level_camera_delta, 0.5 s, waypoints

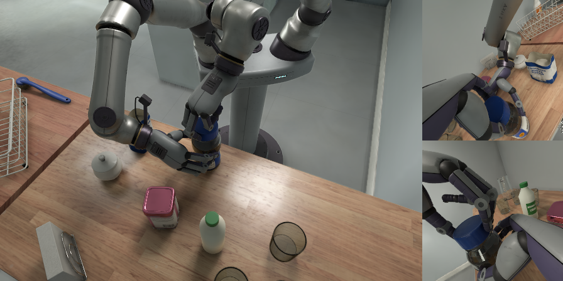R -31 569 418, 71 53 47, 52 6 -85, 68, tips 17 6 137, 26 92 138, 6 89 138, -15 85 134. L -25 490 425, 1 100 0, 68 -1 73, 55, tips 17 -16 137, 26 -88 138, 5 -88 138, -11 -28 71. Camera 654, -2 79 61, 100 2 0

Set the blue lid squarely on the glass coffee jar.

R500500499500500500485t502544492i498473496m500484496r501496499 L500503501501566501485t502458488i498522496m500522494r500500500
